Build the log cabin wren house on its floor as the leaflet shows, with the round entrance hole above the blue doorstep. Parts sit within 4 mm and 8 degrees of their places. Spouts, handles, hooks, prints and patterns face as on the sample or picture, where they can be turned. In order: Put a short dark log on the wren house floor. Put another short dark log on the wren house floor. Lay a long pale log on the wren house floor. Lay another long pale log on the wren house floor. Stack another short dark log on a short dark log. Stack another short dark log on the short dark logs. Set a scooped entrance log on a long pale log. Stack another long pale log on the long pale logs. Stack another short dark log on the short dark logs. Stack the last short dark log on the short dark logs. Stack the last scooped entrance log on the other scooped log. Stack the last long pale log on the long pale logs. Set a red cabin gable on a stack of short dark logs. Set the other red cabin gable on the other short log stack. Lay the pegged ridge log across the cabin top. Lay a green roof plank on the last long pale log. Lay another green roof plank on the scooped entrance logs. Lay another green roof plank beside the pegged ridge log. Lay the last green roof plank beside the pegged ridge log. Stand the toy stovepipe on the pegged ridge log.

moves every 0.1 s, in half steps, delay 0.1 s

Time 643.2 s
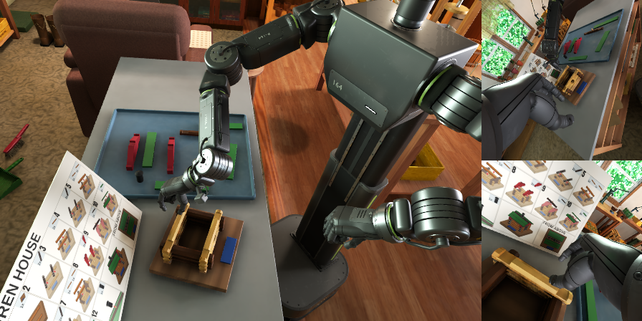C546 R471683377496599485402499519018t512518605i513561606m505536562r491534555l482532549e499612451 L562635327497600497584501446017t512482604i512440605m506464562r492466555l482467550e656584312

R454480643508484497500e465454615
R457488646508484497500e477464620
R463496649510484499500e488472620
R470502650510482499500e497474617
R476510650510482499500e508486620
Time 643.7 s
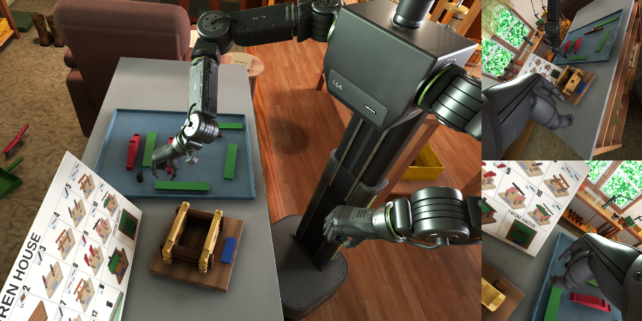C546 R463681404498599490400499508018t512518605i513561606m505536562r491534555l482532549e494604476 L562635327497600497584501447017t512482604i512440605m506464562r492466555l482467550e656584312

R481516650510482499500
R487522650510484499500
R491528649508484500500
R498536641508484500500
R501542630507486499500
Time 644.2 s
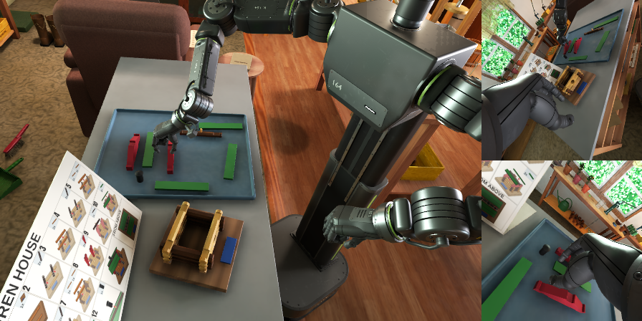C546 R460685432499600496400499497018t512518605i513561606m505536562r491534555l482532549e499602499 L562635327497600497584501447017t512482604i512440605m506464562r492466555l482467550e656585312

R504544610506488500500
R503546590506492500500e519502535
R503542562503494500500
R503534542503496500500
R502524524
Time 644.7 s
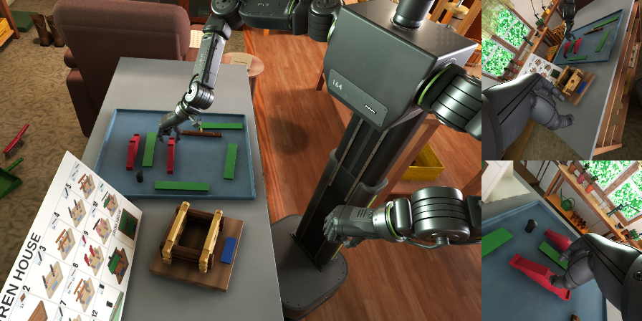C546 R460692447500600499400500491018t512518605i513561606m505536562r491534555l482532549e503602508 L562635327497600497584501447017t512482604i512440605m506464562r492466555l482467550e656585312

hold
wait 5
R501502501
hold
hold
R499512501
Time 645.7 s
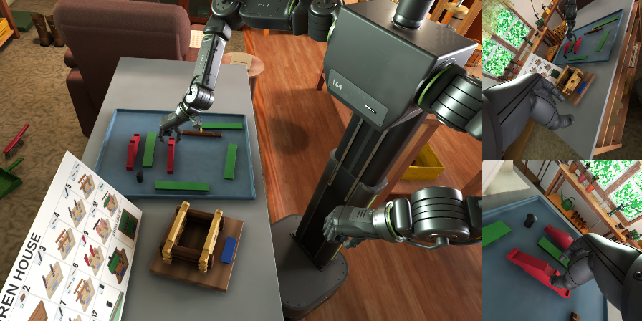C546 R460694449500600500400500490018t512518605i513561606m505536562r491534555l482532549e504602508 L562635327497600497584501447017t512482604i512440605m506464562r492466555l482467550e656584312

R499522501
R499536501
R501544501500498500500
R501546501
R503542503
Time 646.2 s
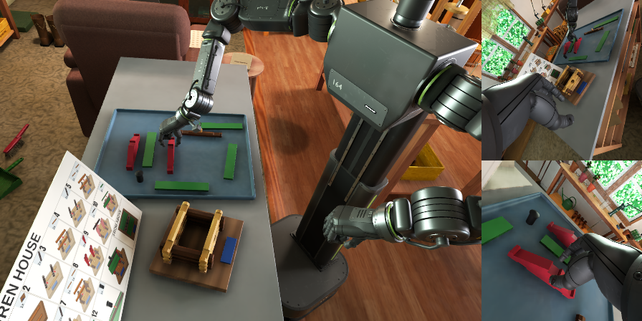C546 R460699449500600500400500490018t512518605i513561606m505536562r491534555l482532549e503605506 L562635327497600497584501447017t512482604i512440605m506464562r492466555l482467550e656584312

R501532501
R501522504
hold
hold
R500504503
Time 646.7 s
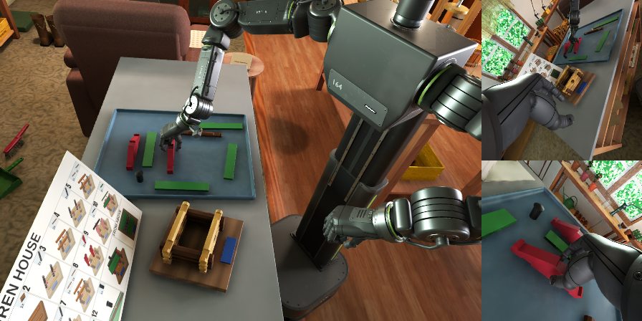C546 R460704449500600500401500490018t512518605i513561606m505536562r491534555l482532549e503608504 L562635327497600497584501447017t512482604i512440605m506464562r492466555l482467550e656584312

Rt501504500i500495500
Rt501506500i500493500
Rt500506500i500493500
Rt500505500i500492500
Rt500504500i501492500
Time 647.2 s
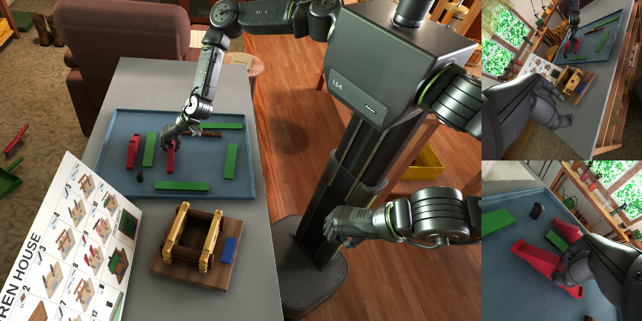C546 R460704449500600500401500490009t513524605i513554606m505536562r491534555l482532549e503608504 L562635327497600497584501447017t512482604i512440605m506464562r492466555l482467550e656584312

Rt500501500i500496499
Rt500507498i501493497m500500499
Rt501512496i502489496m501500497r500500497l501501498
R500500503t501513496
R501490501t501513496i501488496m500500497
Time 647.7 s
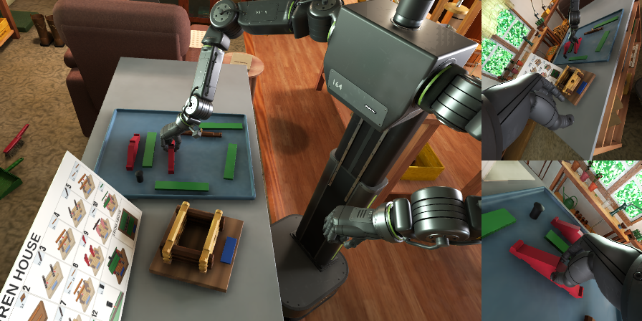C546 R460704449500600500401500490007t513524605i513552606m505536560r491534554l482533548e503608504 L562635327497600497584501447017t512482604i512440605m506464562r492466555l482467550e656584312

R501476501t501512497i501488496m500500497r500500498l500500498
R504456496500496500500t501511497r500500498e496474507
R507438484500490500500m500500497r500500498l500500498e494466509
R511422463500480500500e493460507
R517414438500472500500m500500497r500500498l500501498e490462499
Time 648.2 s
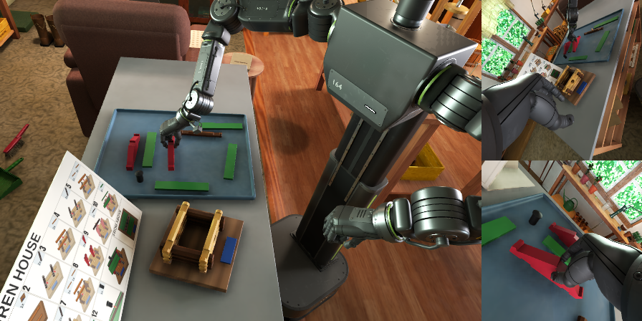C546 R460697447499600500401500487007t513525604i513552606m506537556r492534551l482533546e503605506 L562635327497600497584501447017t512482604i512440605m506464562r492466555l482467550e656584312

R525414412500464500500e483466480
R529420394500458500500e477474463
R533430378499454499500m500501499r500501498l500501499e471478446
R534440371499452499500e468480435
R537450365499450499500e466482418
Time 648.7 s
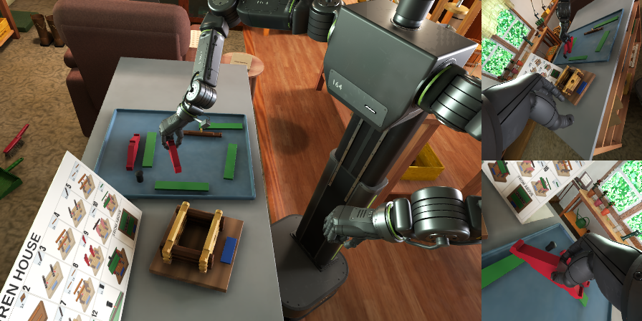C546 R465682429500600500407500463007t513525604i513552606m506537554r492535548l482534544e500599504 L562635327497600497584501447017t512482604i512440605m506464562r492466555l482467550e656585312

R537456363499448501500e467486408
R537464363499448501500e468484396
R536470361499448501500
R537478360499448499500
R539482358499448499500
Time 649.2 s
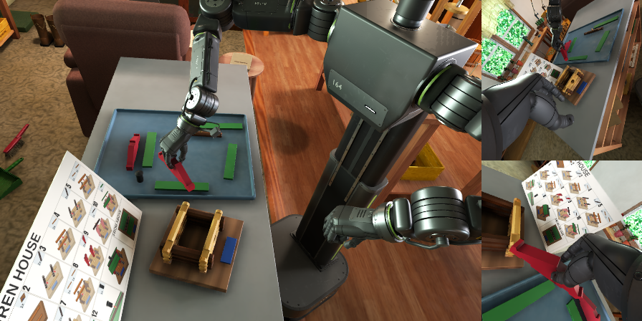C546 R472674402499600500425500434008t513525604i513552606m506537553r492535548l482535543e495595488 L562635327497600497584501447017t512482604i512440605m506464562r492466555l482467550e656584312

R539488358499448499500e491490370
R540492357499448501500e499488364
R539500355499450501500e509490357
R539506358499452501500e519498353
R537514363497456500500e530506356
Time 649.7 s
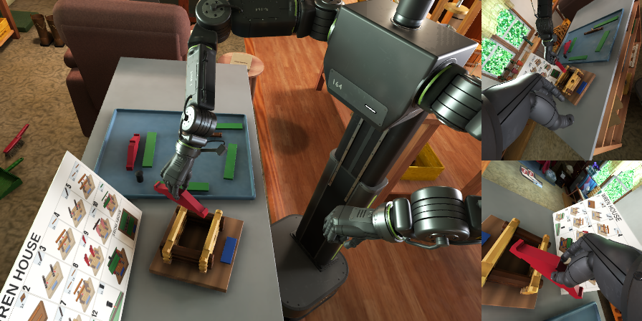C546 R479673374500600501451501413008t513525604i513552606m506537553r492535548l482535543e493593465 L562635327498600497584501447017t512482604i512440605m506464562r492466555l482467550e656584312

R534518371497460500500
R529524391497466500500
R525528412496474501500
R519530440496482501500
R512528465499488501500
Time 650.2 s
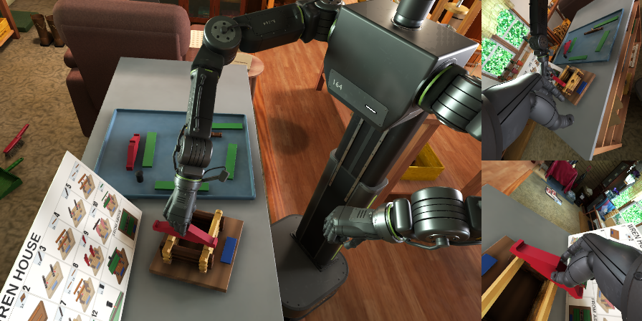C546 R485677350500600500475500403008t513525604i513552606m506537553r492535548l482535543e500597440 L562635327497600497585501447017t512482604i512440605m506464562r492466555l482467550e656584312

R507520484
R506510494
hold
hold
hold
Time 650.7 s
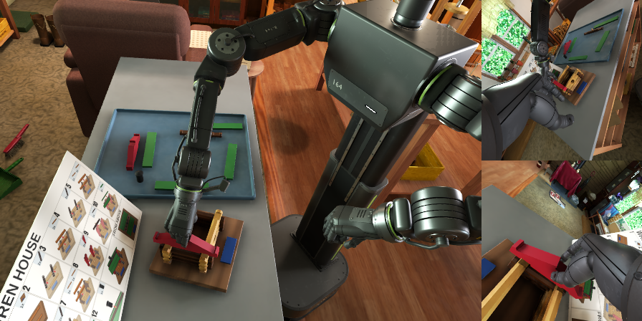C546 R485680348500600500478500403008t513525604i513552606m506537553r492535548l482535543e502601437 L562635327497600497584501446017t512482604i512440605m506464562r492466555l482467550e656584312

hold
hold
R504498507
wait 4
R503504506499500501500
R504510507
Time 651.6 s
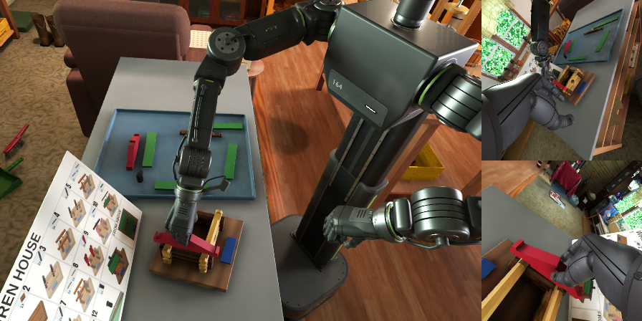C546 R486680348500600500478500403008t513525604i513552606m506537553r492535548l482535543e502600437 L562635327497600497584501447017t512482604i512440605m506464562r492466555l482467550e656584312

R504514507496500501500
R504514507
R504514507
R504514507e507528493
R503514506
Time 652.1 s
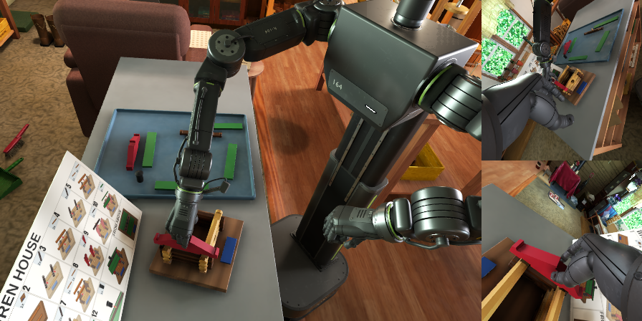C546 R486682348499600498478498403008t513525604i513552606m506537553r492535548l482535543e502602437 L562635327497600497584501447017t512482604i512440605m506464562r492466555l482467550e656584312

R503514506
R503512506
R504510504
R504506504
R504504504t501509498i501491498m500500499r500501499
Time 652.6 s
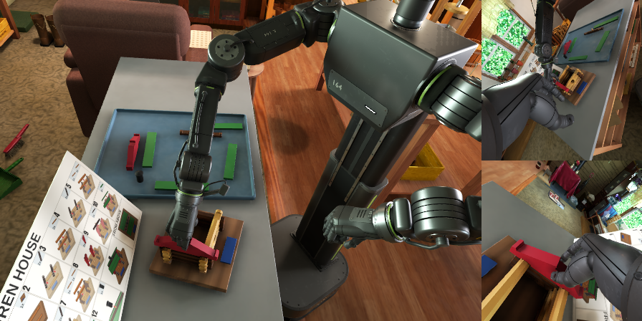C546 R486685348499600498478498403008t513525604i513552606m506537553r492535548l482535543e503605437 L562635327497600497584501447017t512482604i512440605m506464562r492466555l482467550e656585312

Rt500503499i500497499m500500499r500501500
Rt500499500i500501500m500500501r500499500
Rt500499500m500500501r500499500
Rt500498500i500502500
Rt500498500i500502500
Rt500494500i500507500m500500501r500500501l500500501
Rt500495500i500506499m500499504r500500503l500499503
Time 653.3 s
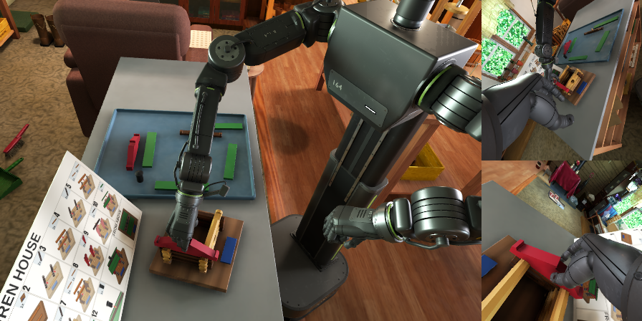C546 R486685348499600498478498403012t512522605i513555606m506538554r492535547l482535543e503605437 L562635327497600497584501447017t512482604i512440605m506464562r492466555l482467550e656585312

Rt500497500m500499505r500499503
Rm500500505r500499505l501498503
Rm500500505l501499503
Rt500501500r500500503
Rr500500502
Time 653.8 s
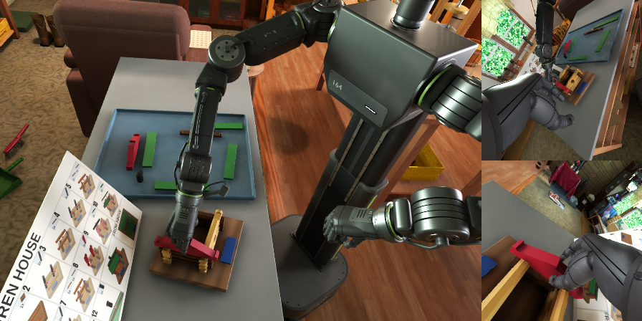C546 R486685348499600498478498403018t512518605i513561605m506537560r492533553l482533547e503605437 L562635327497600497584501447017t512482604i512440605m506464562r492466555l482467550e656585312

Ri500499500r500500502l500500502
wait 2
R503488506
R501476507
R496462516500504500500
R486456528500508500500
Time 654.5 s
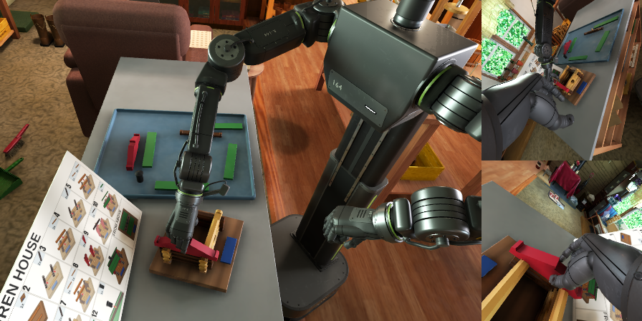C546 R486684348499600498478498403017t512519605i513560605m506536562r492534555l482533550e502605438 L562635327497600497584501447017t512482604i512440605m506464562r492466555l482467550e656585312

R464460554500516500500
R441470577500524500500
R424480600500534500500e471478564
R417490612500538500500e474482572
R416496619500542500500e478486577
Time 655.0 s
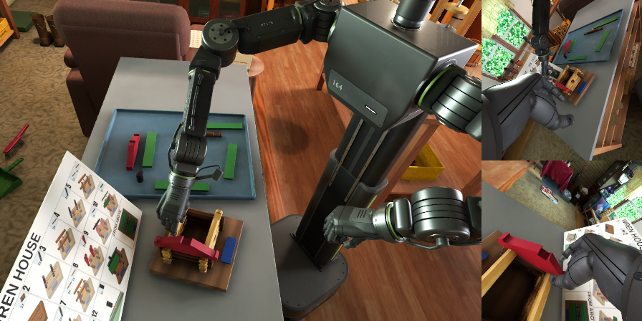C546 R478677357499600498467498406017t512519605i513560605m506536562r492534555l482533550e497599447 L562635327497600497584501447017t512482604i512440605m506464562r492466555l482467550e656585312

R416500622501544499500
R419502625501546499500
R420506626501548499500
R423508626500548500500
R425510628500550500500e498504565
